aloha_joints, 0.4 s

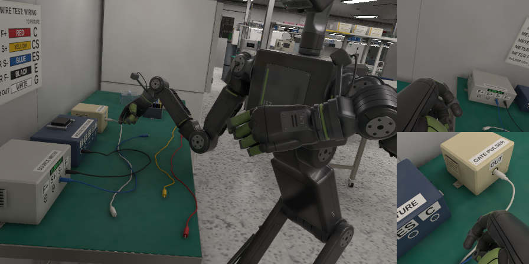R joints 14 13 63 110 12 -97 44, 345 -571 93, 58 32 -75, 6 -94 -35, 14, tips 17 26 106, 17 67 108, 7 44 74, -10 40 66, -22 39 59. L joints 25 70 -8 119 -71 54 -144, 419 203 335, -11 -81 -58, -98 19 -8, 14, tips 17 -27 107, 18 -67 108, 6 -44 74, -10 -40 66, -21 -39 60. Torso joints 441. Base. Camera 831 623 512, -56 -77 -31, -83 55 13
[0.442, 1.227, -0.139, 2.071, -1.232, 0.946, -2.517, 0.14, 0.017, -0.027, 0.107, 0.018, -0.067, 0.108, 0.006, -0.044, 0.074, -0.010, -0.040, 0.066, -0.021, -0.039, 0.060, 0.245, 0.222, 1.104, 1.926, 0.214, -1.696, 0.761, 0.15, 0.017, 0.026, 0.106, 0.017, 0.067, 0.108, 0.007, 0.044, 0.074, -0.010, 0.040, 0.066, -0.022, 0.039, 0.059, 0.441, 0.000, 0.000, 0.000]

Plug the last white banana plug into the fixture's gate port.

[0.444, 1.227, -0.139, 2.070, -1.231, 0.947, -2.516, 0.14, 0.017, -0.027, 0.107, 0.018, -0.068, 0.108, 0.006, -0.044, 0.074, -0.010, -0.040, 0.066, -0.021, -0.039, 0.060, 0.025, 0.207, 0.822, 2.071, 0.389, -1.584, 0.896, 0.15, 0.017, 0.026, 0.106, 0.017, 0.066, 0.108, 0.007, 0.044, 0.074, -0.010, 0.040, 0.066, -0.021, 0.039, 0.060, 0.441, 0.000, 0.000, 0.000]
